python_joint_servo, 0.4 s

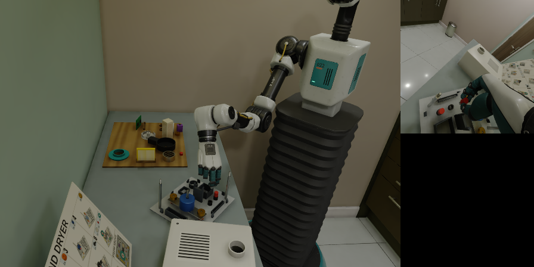R joints 37 -2 81 25 -91 -39, 586 -129 113, -2 2 -100, 68 73 0, 6, tips 15 34 124, 25 56 126, 7 56 125, -10 42 56, -22 42 51. Torso joints 433. Base. Camera 1308 324 761, -71 -51 -48, -62 78 8
arm.servo_j([0.643, -0.041, 1.414, 0.435, -1.585, -0.687])
arm.gripper.move(0.006)
arm.move_thumb(0.015, 0.034, 0.124)
arm.move_index(0.025, 0.056, 0.126)
arm.move_middle(0.007, 0.056, 0.125)
arm.move_ring(-0.010, 0.042, 0.056)
arm.move_little(-0.022, 0.042, 0.051)
torso.move(0.433)
base.move(0.000, 0.000, 0.000)

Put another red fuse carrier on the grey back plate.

arm.servo_j([0.606, -0.036, 1.312, 0.453, -1.466, -0.764])
arm.gripper.move(0.000)
arm.move_thumb(0.017, 0.047, 0.121)
arm.move_index(0.022, 0.049, 0.123)
arm.move_middle(0.006, 0.050, 0.122)
arm.move_ring(-0.011, 0.042, 0.057)
arm.move_little(-0.021, 0.041, 0.052)
